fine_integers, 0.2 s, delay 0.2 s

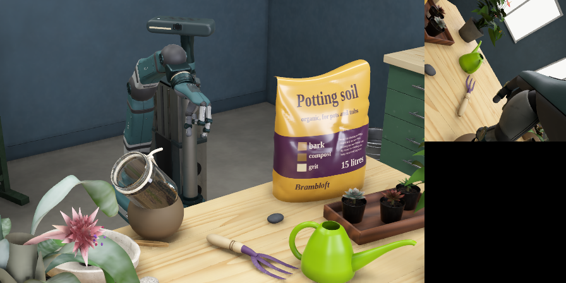R 147 566 1150, 26 26 -93, -13 96 24, 34, tips 15 13 124, 16 80 125, 6 44 74. Camera 1002 1984 1826, -50 -78 -39, -84 54 0
14682,56565,114976,-1432,28405,3684,3377,1522,1319,12427,1556,8009,12504,623,4383,7393

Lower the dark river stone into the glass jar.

9511,62633,108956,-3462,28187,3056,3352,1528,1301,12427,1558,8027,12505,622,4384,7480
